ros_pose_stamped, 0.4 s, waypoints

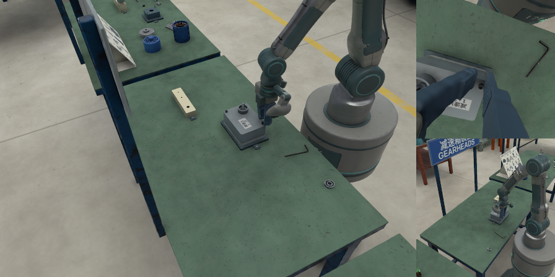R 301 -177 905, 0 1 -100, 33 94 1, 17. Base. Camera 1029 326 1717, -46 -53 -72, -71 70 -6
pose: {position: {x: 0.3014, y: -0.1775, z: 0.9051}, orientation: {x: -0.168, y: -0.986, z: -0.003, w: 0.001}}
gripper: {position: 0.0168}
base: {forward: 0.0000, left: 0.0000, turn_left: 0.000}

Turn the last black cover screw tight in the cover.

pose: {position: {x: 0.3296, y: -0.1913, z: 0.9049}, orientation: {x: -0.169, y: -0.986, z: -0.002, w: 0.001}}
base: {forward: 0.0002, left: 0.0002, turn_left: 0.000}
